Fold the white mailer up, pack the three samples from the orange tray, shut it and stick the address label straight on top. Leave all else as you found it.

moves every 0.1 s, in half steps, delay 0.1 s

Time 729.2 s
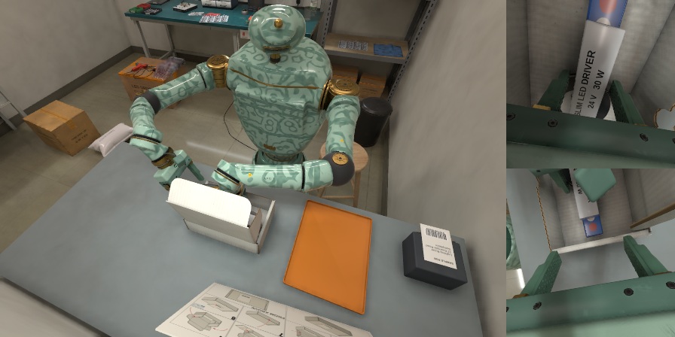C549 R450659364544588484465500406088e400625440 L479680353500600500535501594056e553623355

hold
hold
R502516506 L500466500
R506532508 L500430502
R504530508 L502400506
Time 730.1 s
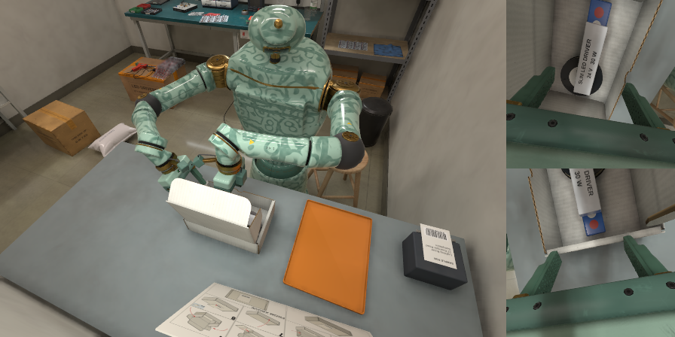C549 R450665365544588483465500406088e399629441 L479648357493598482534519592105e555601357

R500506502 L483384527445500520500e495418526
L476394495452500516500
L469402461464500513500
L462412433470500511500
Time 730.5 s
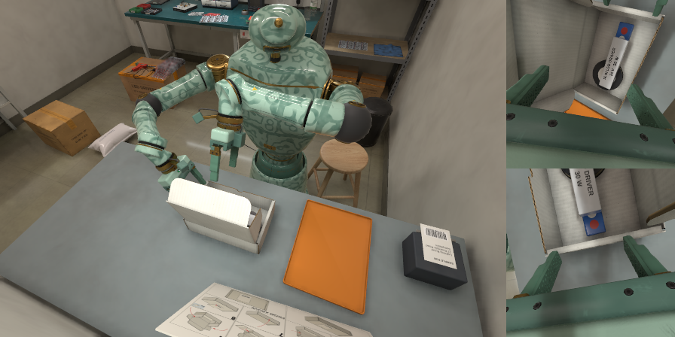C549 R450665365544588483465500406087e400629441 L475628358482586452530551581110e554589361

L459424421474500509500
L463460423482500507500
L470506429
L476558437504502500500
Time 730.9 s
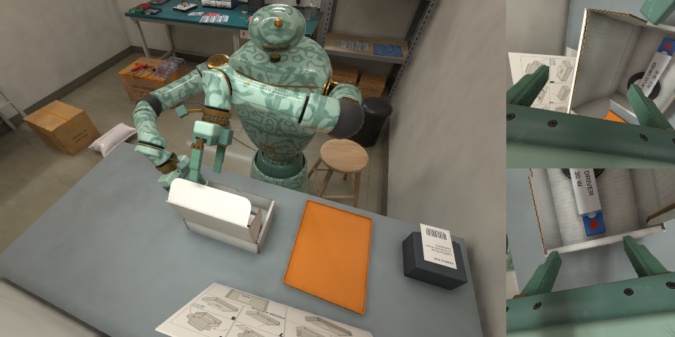C549 R450665365544588483465500406087e400629441 L467616343478577440527564572110e550587363

L480588447512502496500
L489568468
L496528490
hold
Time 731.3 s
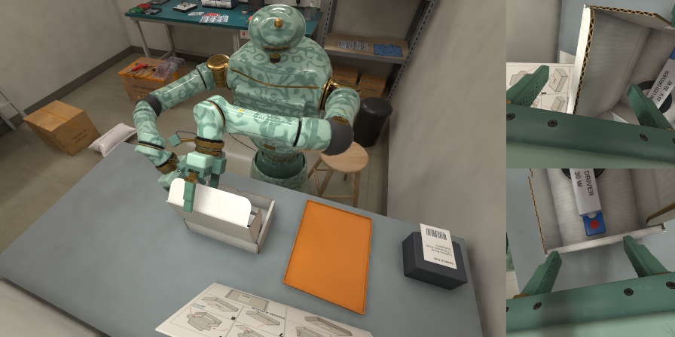C549 R450665365544588483465500406087e399629442 L463629334479580444529559575110e546598360

hold
hold
hold
R502510500 L496528492514500496500
R502514500 L494552490526500491500
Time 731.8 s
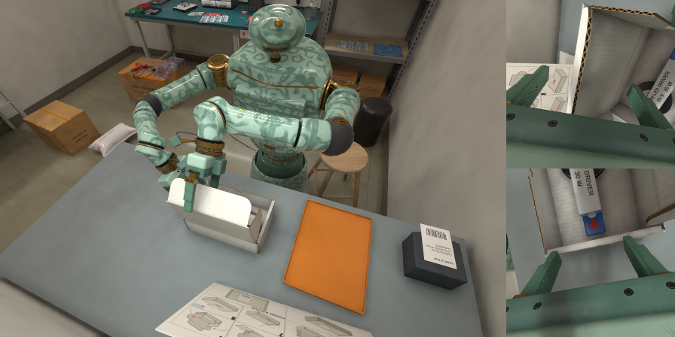C549 R450665365544588483465500406087e399629441 L463629334479581445529559576110e547598360

L502550514526500491500
L516528546520500493500
L526510569520500493500
L529500581524500491500
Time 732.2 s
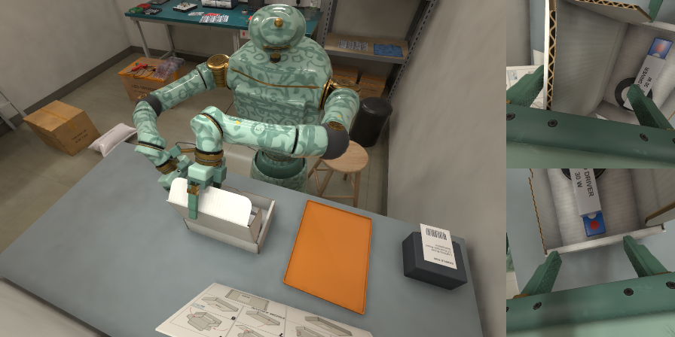C549 R450665365545588483465500406087e399629441 L465638339484590460532543584110e545602360

L533504587528500489500
L533512589532500487500
L529520579538502485500
L522518565538502485500
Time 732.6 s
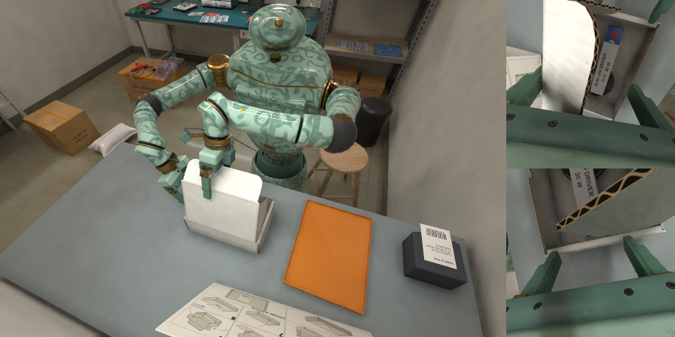C549 R450665365545588483465500406087e400629441 L472639358493598481534521592110e548596360

L520520557538500487500
L518524551534500487500
L515528542528500489500
L511528530522500491492
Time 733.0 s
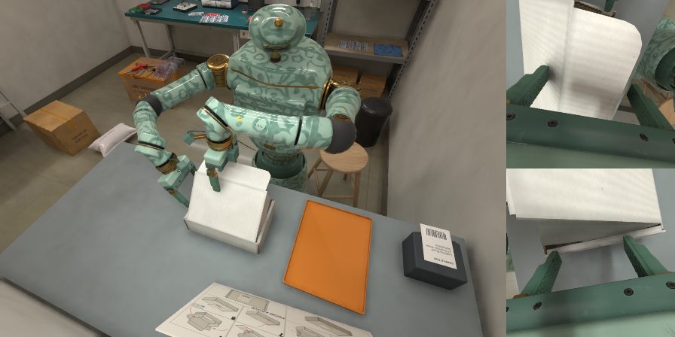C549 R450665365545588483465500406087e400629441 L475643368501600501535498594110e547597360

L504522510514500496500
L498514492504500500479
L493512480488500504500
L491512476474500509482
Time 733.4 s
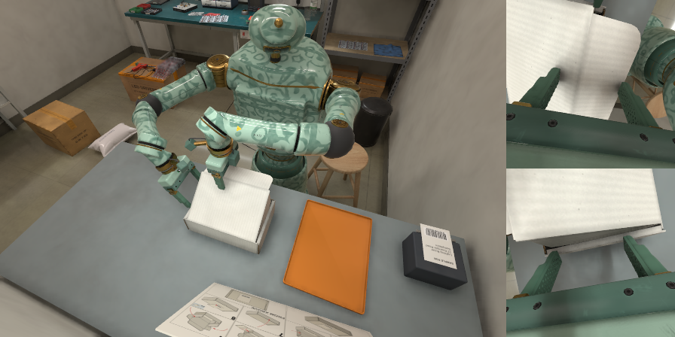C549 R450666365545588483465500406087e400629441 L476647369503600508535492593082e547600359

L493516478460500515500e510508494
L495516482449500520489e518510491
L495512482443500520500
R500514502 L495510482447500518490
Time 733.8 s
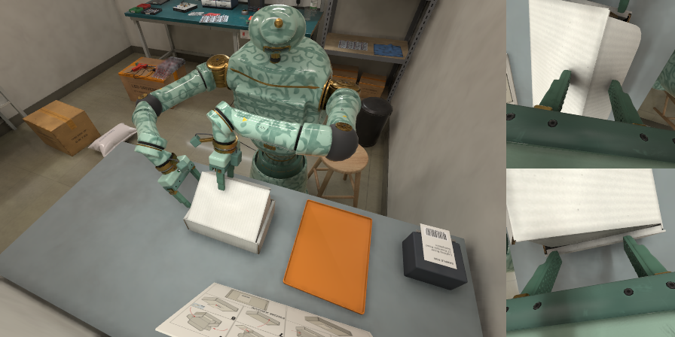C549 R450666365545588483465500406087e399629441 L474650365489595472534530589054e550601358

L496508486455500518500
L496508488462500513493
L498504492478500509495
L500506496490500502500
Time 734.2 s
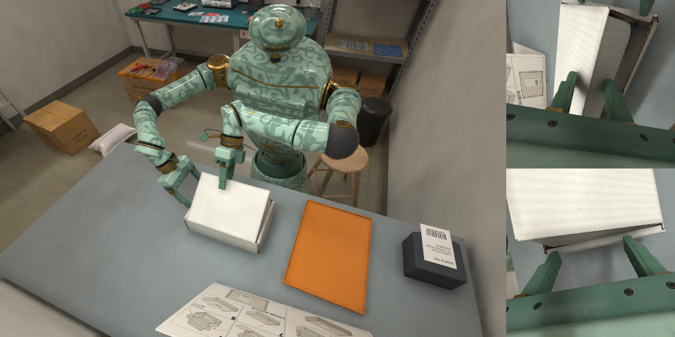C549 R450666365545588483465500406087e399629441 L474651363480583448529555578038e550600358

L502516502488500504500
L502528506480500507500
L504534508480500507500
L504534508488500502503
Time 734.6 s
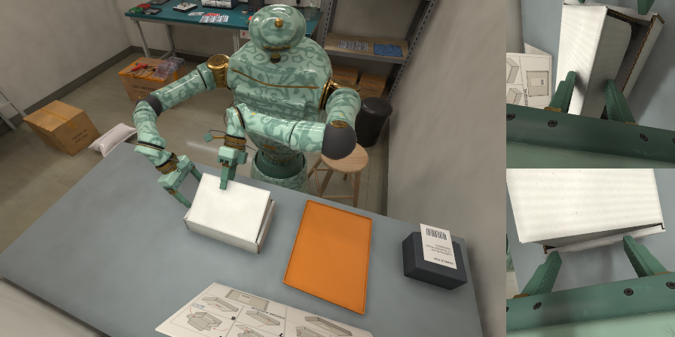C549 R450666365545588483465500406087e399629441 L474654365477576440527565571040e548600359

L506528514526500489500
L509520522561500476514e520528487
L509516524563500476500
L507518526547500482507
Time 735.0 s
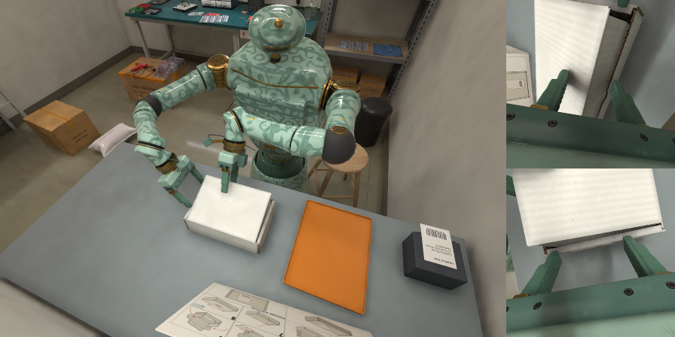C549 R450666365545588483465500406087e399629441 L476659368485590459532544584059e549604358

L505524520534500489500
L504528512524500493500
L504530504516500495500
L502528502510500496500
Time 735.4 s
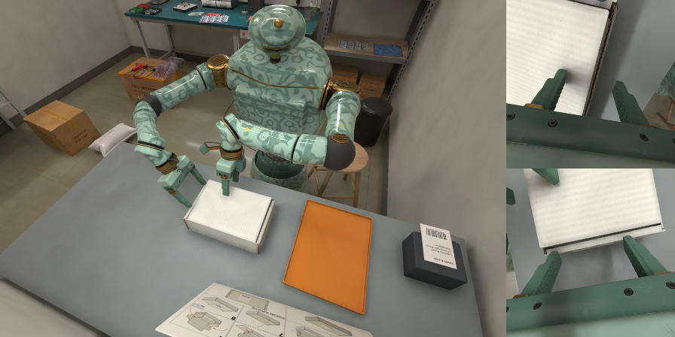C549 R450666365545588483465500406087e399629441 L477665372492598479534522591066e550609357

L500518500506500498500
L500508500
hold
hold
R502510500 L500502500
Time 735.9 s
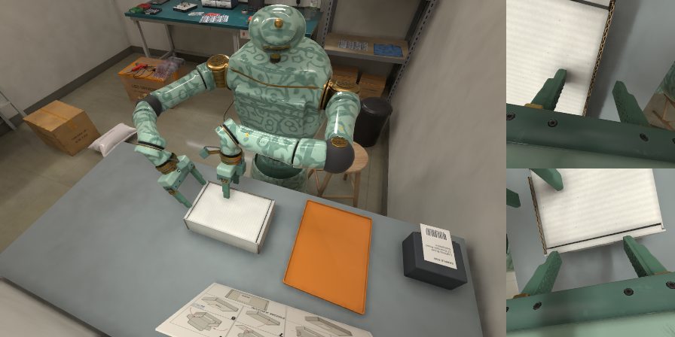C549 R450666365545588483465500406087e399629441 L477667372493598482535519592066e550611356

R502502502e504494500 L500494500e500484504
R502490502e508484504 L500482502e500466510
R502474502e512474506 L500466502e502454514
R502460502e514464506 L502456504e505450516
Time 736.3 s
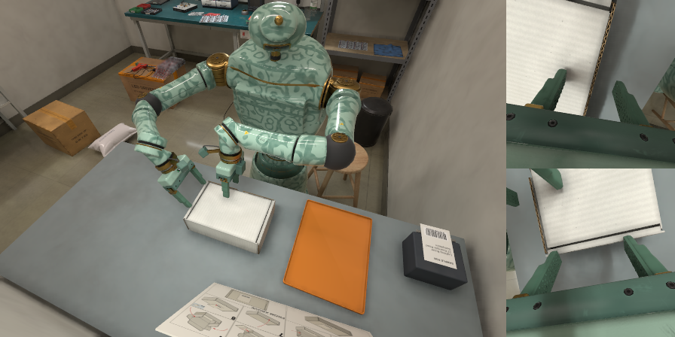C549 R450664365544588484465500406088e400628442 L477665372493598483535518592066e550608357

R500452502e514456506 L502452502e505446518
R500444502e514452506 L500446502e505440518
R500448502498500500500e514456506 L500450500e505446518
R502454500e514456506 L500452500e505450516
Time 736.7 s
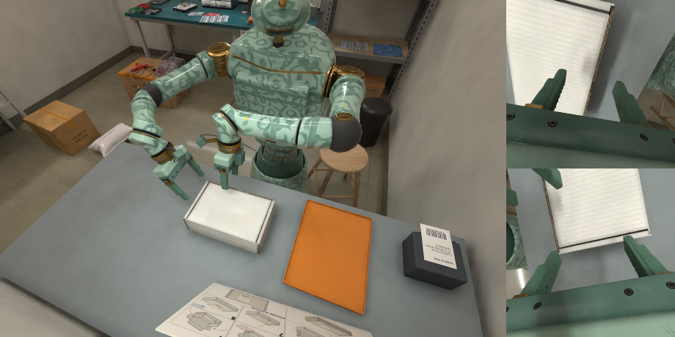C549 R451652365544588483465499406088e404616443 L477653372493598483535518592066e551593362

R500458500e514456506 L500456500e505454516
R500458502e514456504 L502456502498500500500e505456516
R500456502e514456504 L502456502e505456516
R500458502e514458504 L500460502e502458514
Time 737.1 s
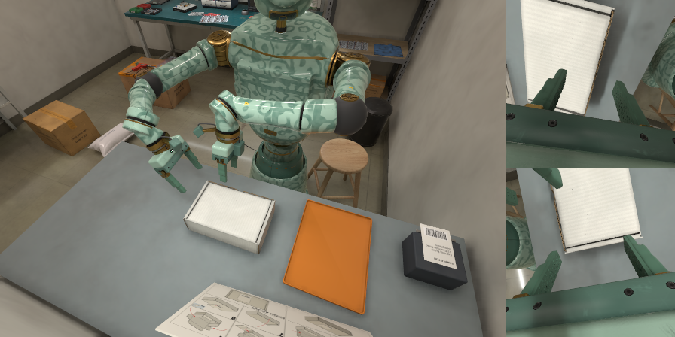C549 R450643365544588483465499406088e407607444 L477643372493598482535519592066e552583365

R500456500e514458504 L500458500e502456514
R500460500e514460502 L500458500e504458514
R502458500e514458502 L500456500e504458514
R502458502e514458504 L500460500e502460512
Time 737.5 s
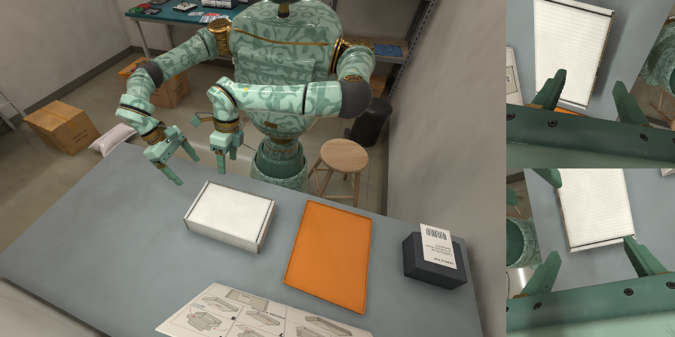C549 R450635365544588483465499406088e409600445 L477635372493598482535519592066e552576368

R500454500e514456504 L500456500e502456514
R500454500e514456502 L502454502e502454512
R500458500e514458502 L502458502e502458512
R500460502e514458502 L500458500e502460512
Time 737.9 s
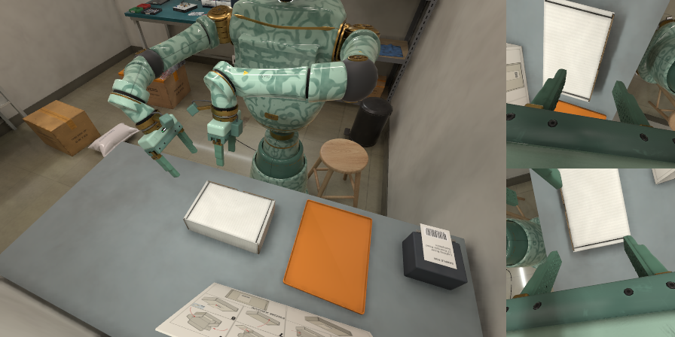C549 R450626365544588483465499406088e412591445 L477626372493598482535519592066e553567370

R500456502e514456502 L500456500e502458512
R500454500e514456502 L500454502e502456512
R500454500e514456500 L500456502502500500500e502456510
R500456500e514456500 L500454500e502456510
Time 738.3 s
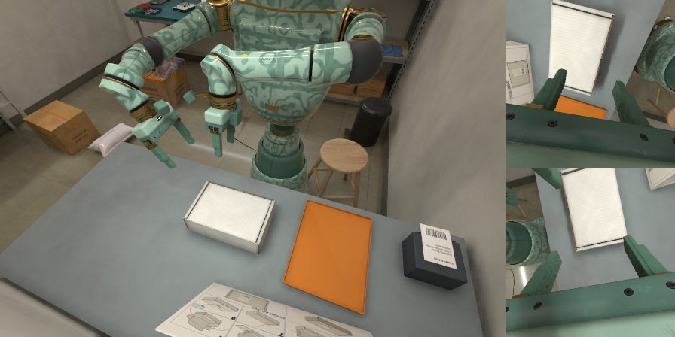C549 R450616365544588483465499406088e415582446 L477617372493598482535519592066e553558373

R502460500502500500500e514458500 L500458500e502458510
R500466500e514464500 L500464500e500466508
R500474502e512472502 L502474500e500474506
R500484500e508484502 L500484500e500484504
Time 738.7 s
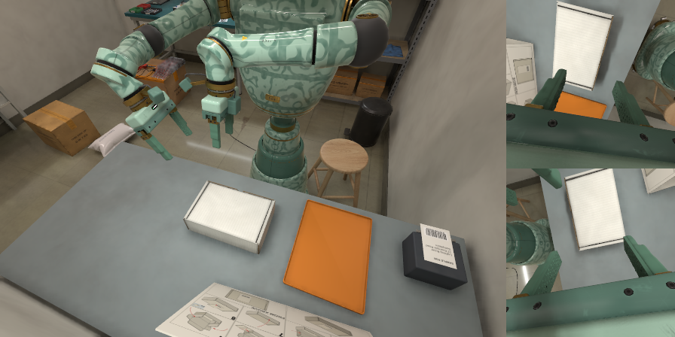C549 R450609365544588484465500406088e418573445 L477609372494598483535518592066e553550375

Re506498498
hold
hold
hold
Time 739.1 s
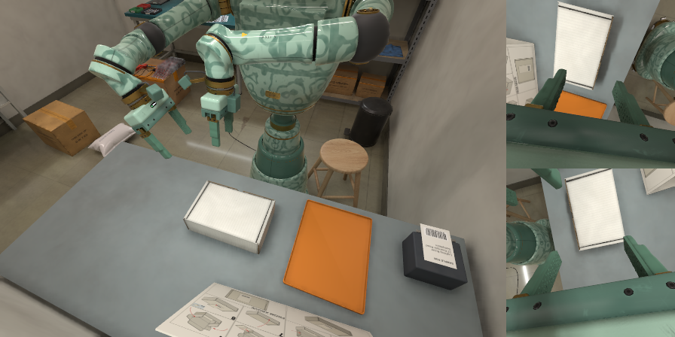C549 R450608365544588484465500406088e419572445 L477608371494598483535518592066e553548375

hold
L541524477490498508500
L580550451480496515467
R504498500 L600562441477494519500
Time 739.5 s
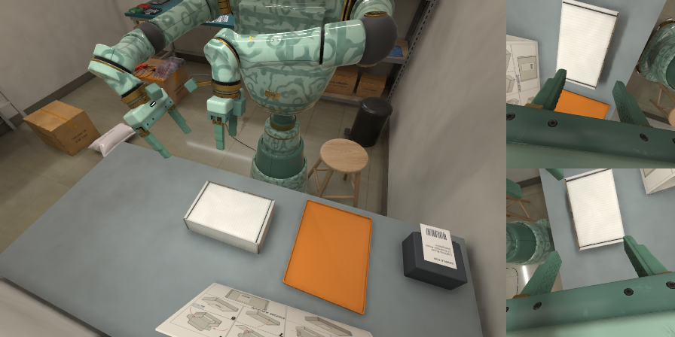C549 R450608365544588484465500406088e419572446 L484613366489596476532526591061e563551372

L598560443477494519500
L596562445475496519500
L594562445475496517500
L596562443475494517500
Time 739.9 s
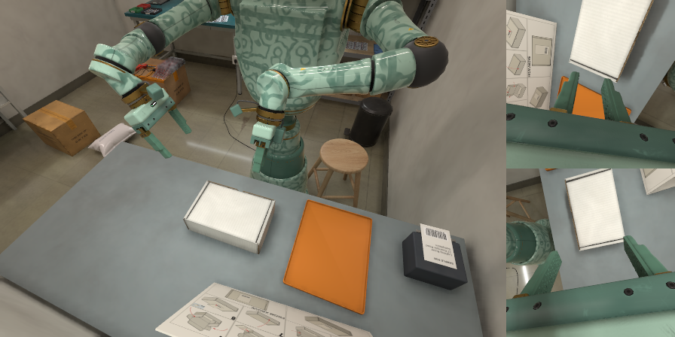C549 R450607365544588484465500406088e419572446 L505627354477588459524546586033e589562370

L596560443475494519500
L596560443475496519500
L596558443475496519500
L600554447475496519500
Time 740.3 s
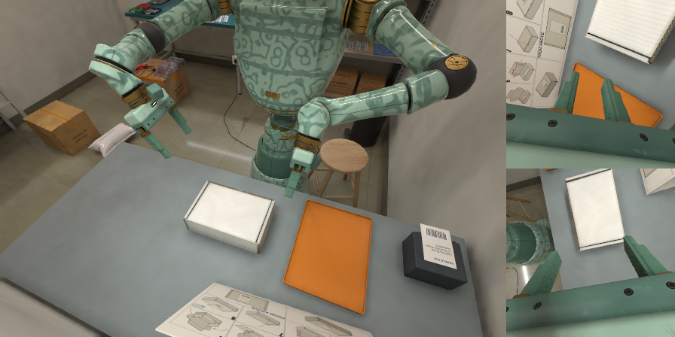C549 R450607365544588484465500406088e419572446 L522638343468578445515561578033e606570375

L604548452475496517500
L613532468472496511500e578510551
L619516482472496505500
L624504494472496501500
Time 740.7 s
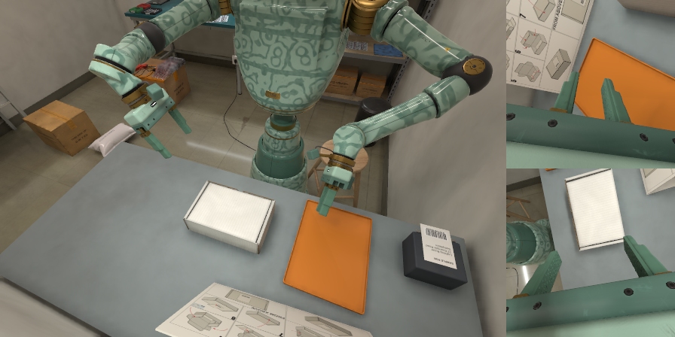C549 R450607365544588484465500406088e419571446 L548647334463561430506577564033e629575388

L628500498472496501500
L628498500470498501500
L628498500470498501500
L628498500470496501500
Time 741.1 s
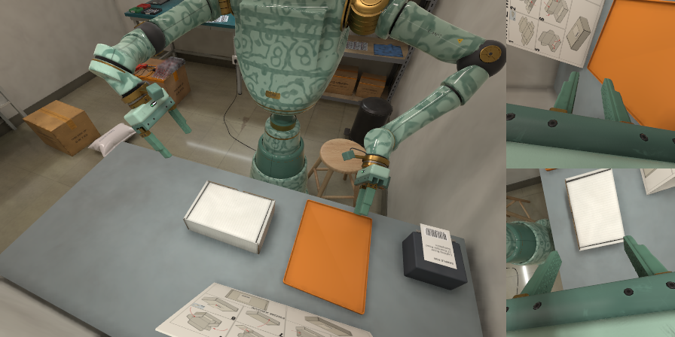C549 R450607365544588484465500406088e419571446 L572647334464547419504587549033e640572399

L628500500472496499500
L628500500472498499500
L626502504474498501500
L623510514484498497500
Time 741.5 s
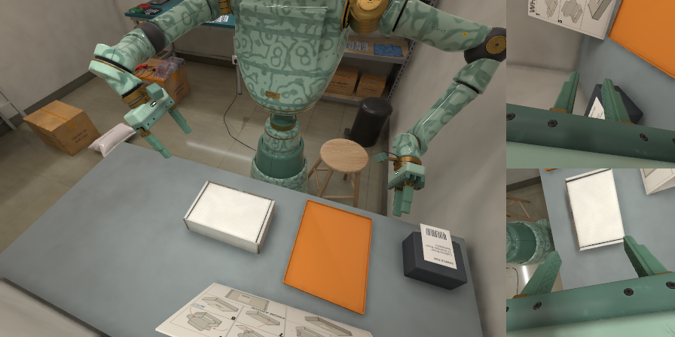C549 R450607365544588484465500406088e419571446 L600648334466530411503595531033e647568407

L619520524498496492500
L619528530508496488500
L609532532510498488500
L569520522508498492500
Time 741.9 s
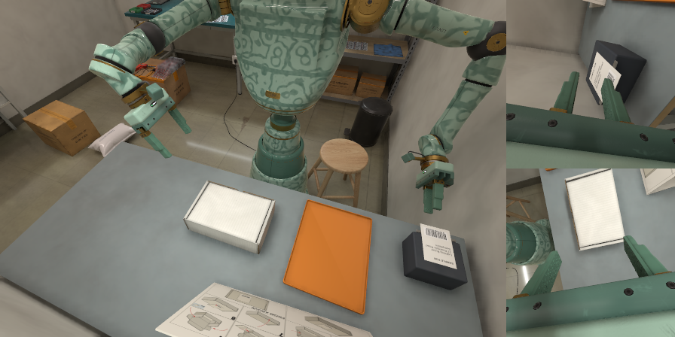C549 R450607365544588484465500406088e419571446 L628654340469532411510595531033e650566411

L524508509
hold
hold
hold
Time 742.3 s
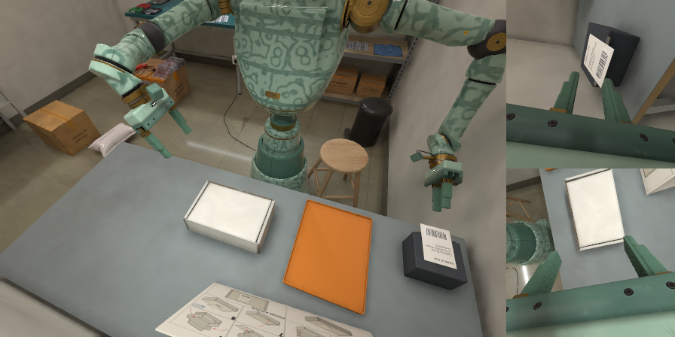C549 R450607365544588484465500406088e419571446 L631655341470534411511594533033e650565411

hold
L498522494500502500500
L496544488500504500500
L493546478
L491532470e477534477
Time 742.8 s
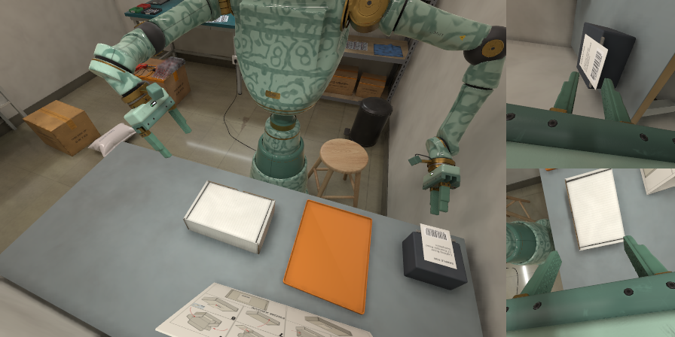C549 R450607365544588484465500406088e419571446 L630659340469534411511594532033e648570409

L487516462
L487504460
L491500476
hold
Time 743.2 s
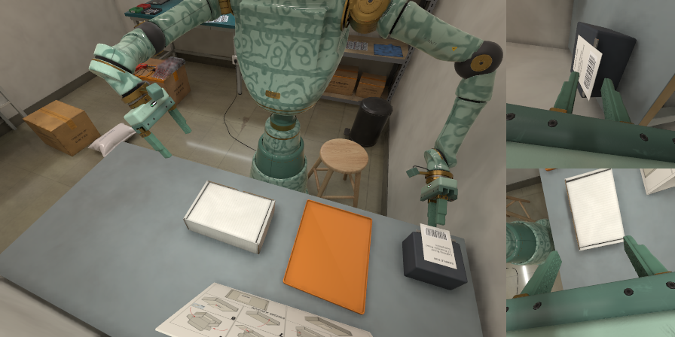C549 R450607365544588484465500406088e419571446 L627664332468534412511594532033e644576405

L502496500
hold
hold
L500500502500500500467
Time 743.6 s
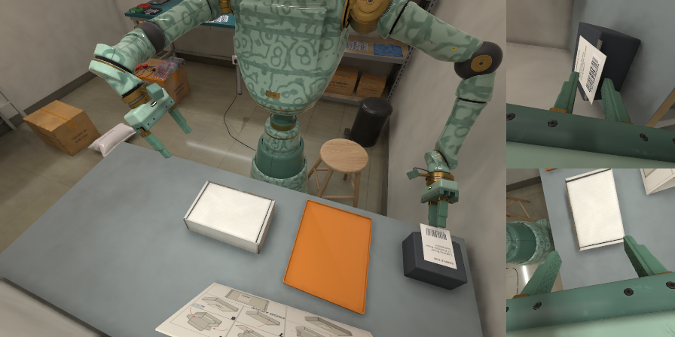C549 R450607365544588484465500406088e419571446 L627664331468534412511594532033e644576405

hold
hold
hold
hold
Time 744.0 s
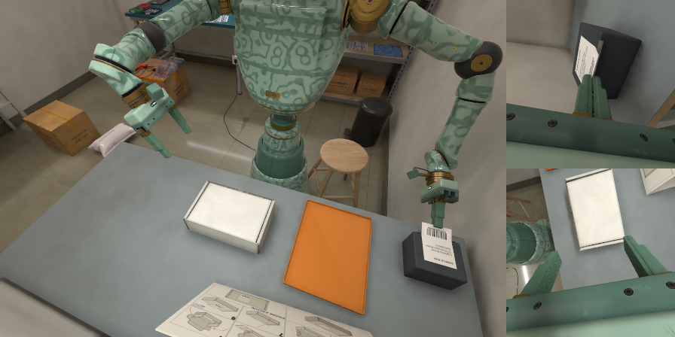C549 R450607365544588484465500406088e419571446 L627663331468534411511594532000e644576405

L500502502
L500500502
L500492502
L500482502
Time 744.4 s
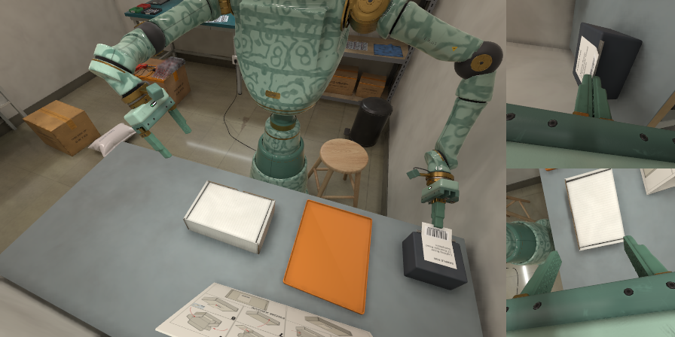C549 R450607365544588484465500406088e419571446 L627663331468534411511594532000e644576405

L498470502
L500460504
L500446506
L502436508
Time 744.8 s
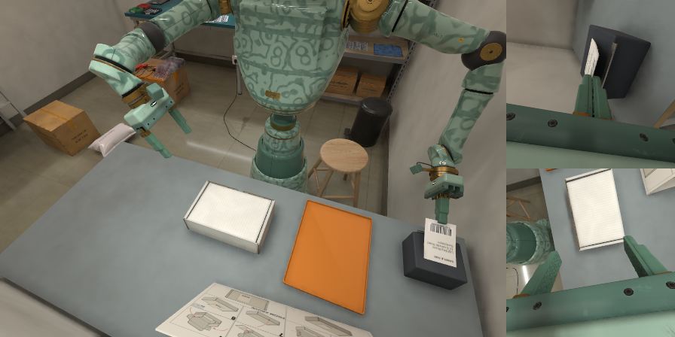C549 R450607365544588484465500406088e419571446 L627656332469534411511594533000e647570407

L504422514
L505418522
L503442518
hold
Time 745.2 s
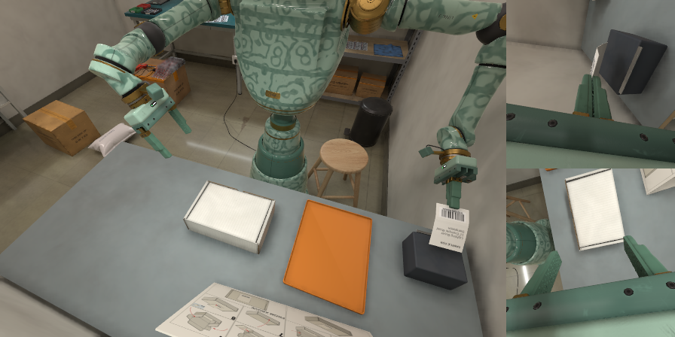C549 R450607365544588484465500406088e419571446 L628640335469535411512594533000e653556417

hold
L500500498
L492500502
L452500510
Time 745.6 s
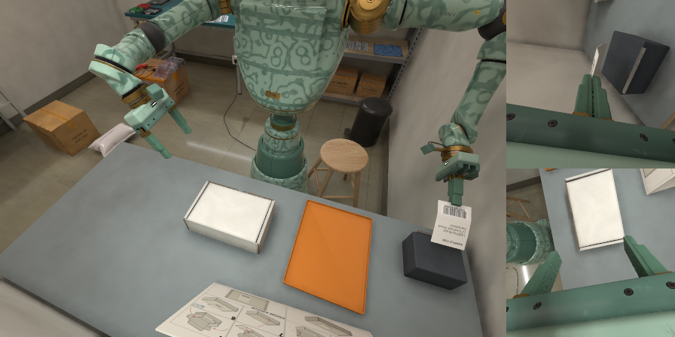C549 R450607365544588484465500406088e419571446 L628640335469534412512594532000e653556417

L406502515
L382504516
L379504518500502500500
L379504520
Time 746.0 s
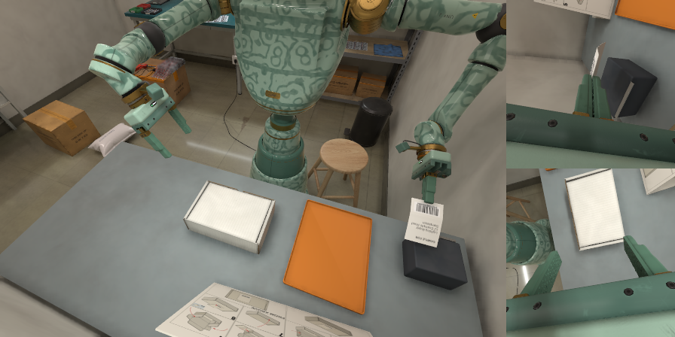C549 R450607365544588484465500406088e419571446 L609640338469534411511594532000e652558415

L381504520
L381504518
L381504518
L379502518e456554449
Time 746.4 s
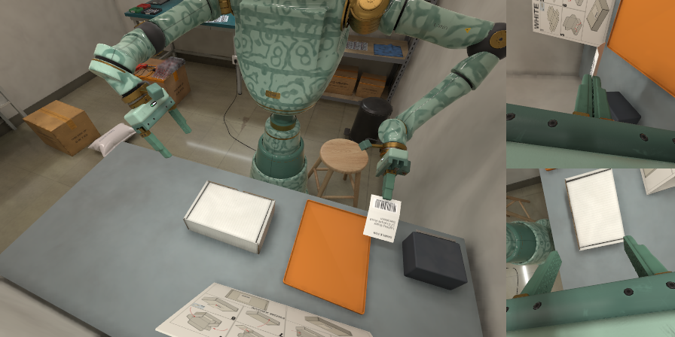C549 R450607365544588484465500406088e419571446 L580641342468534411512594532000e646569406

L381504520e446556446
L381502518500502500500
L381504518
L381504518
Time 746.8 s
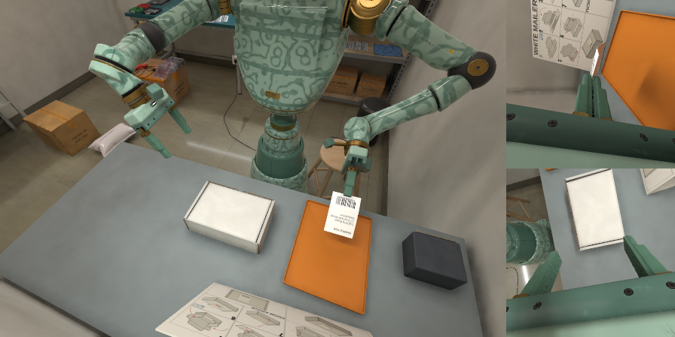C549 R450607365544588484465500406088e419571446 L558642346468534412512594532000e637578397

L381504520e415564461
L381504520e407560465
L381502518
L381502518
